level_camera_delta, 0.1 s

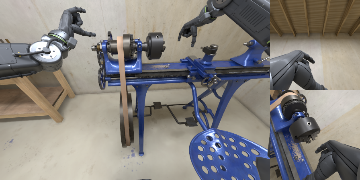R 259 153 532, 9 99 13, -49 -7 87, 49, tips 13 -3 104, 13 81 105, 5 37 62, -9 34 56, -18 32 50. L -181 62 451, 54 16 82, 34 85 -40, 49, tips 13 3 104, 13 -81 105, 5 -37 62, -8 -34 56, -18 -33 50. Camera 349, 0 67 74, 100 0 0

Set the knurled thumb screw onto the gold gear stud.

R495557523500500500484t500512500i500487500m500500500r500500500l500500500 L522546486500500500484t500488500i500512500m500500501r500500500l500500500
